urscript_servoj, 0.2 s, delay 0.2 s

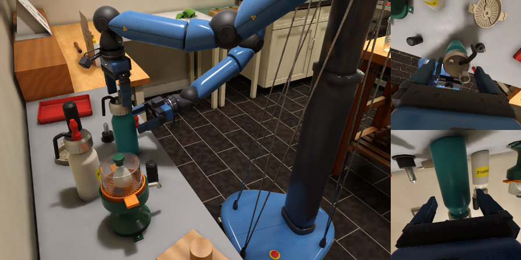R joints -19 2 66 2 15 -3, 607 -40 115, 94 31 -11, -31 95 -2, 94. L joints -23 47 53 0 -99 -135, 642 -26 222, 1 -1 -100, 36 -93 1, 94. Torso joints 840. Base. Camera 635 835 640, -22 -80 -55, -96 27 -1
servoj([-0.3257, 0.0434, 1.1459, 0.0294, 0.2704, -0.0477]) # right
rq_move(1) # right
servoj([-0.4051, 0.8120, 0.9232, 0.0024, -1.7202, -2.3641]) # left
rq_move(1) # left
set_torso([0.840])
set_base([0.000, 0.000, 0.0000])

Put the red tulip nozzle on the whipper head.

servoj([-0.2730, -0.1004, 1.5039, 0.0176, -0.2200, -0.3101]) # right
rq_move(109) # right
servoj([-0.4008, 0.5734, 1.4350, 0.0104, -1.7439, -2.0449]) # left
set_base([0.000, 0.000, -0.0001])
